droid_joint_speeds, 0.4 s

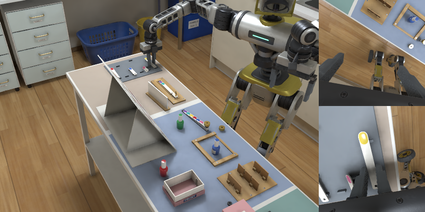R joints 100 119 -112 108 -99 79 -82, 196 -559 20, 0 0 -100, -95 31 0, 17. L joints -19 136 36 107 -47 85 -142, 375 256 302, 0 0 -100, 0 -100 0, 110. Torso joints 368. Base. Camera 1351 576 950, -58 -54 -61, -68 73 -1

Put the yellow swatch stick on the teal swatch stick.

[-0.01, 0.00, 0.04, 0.02, 0.01, 0.04, 0.01, 1.00, 0.00, 0.00, 0.00, 0.00, 0.00, 0.00, 0.00, 0.00, 0.000, 0.000, 0.000, 0.000]
